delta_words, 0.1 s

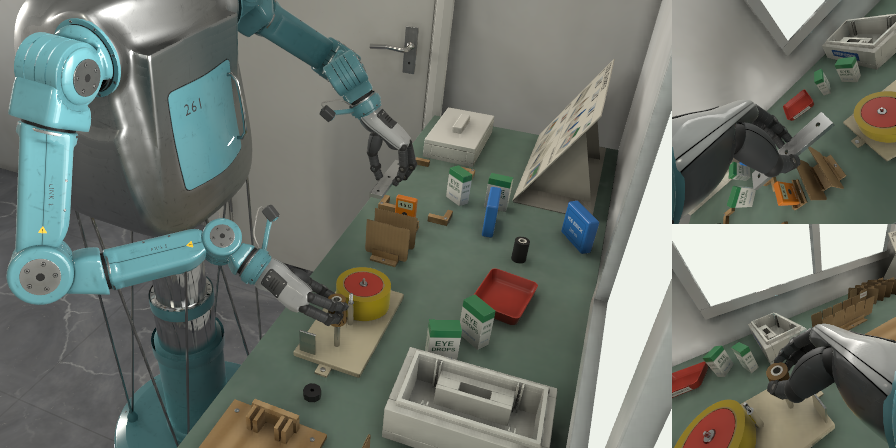R 10 733 849, 76 58 30, 36 0 -93, 25, tips 15 26 124, 24 66 125, 6 67 125. L 117 638 1131, 0 100 0, -92 0 40, 21, tips 15 -29 124, 21 -65 126, 4 -66 125. Base. Camera 846, 1 56 83, 100 -2 0

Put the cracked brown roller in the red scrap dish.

R right 5 up 39 near 12 tipaway 0 close 15t502518495i498490497m500490496 L right 0 close 15t501488497i500508498m500504499 B500500500
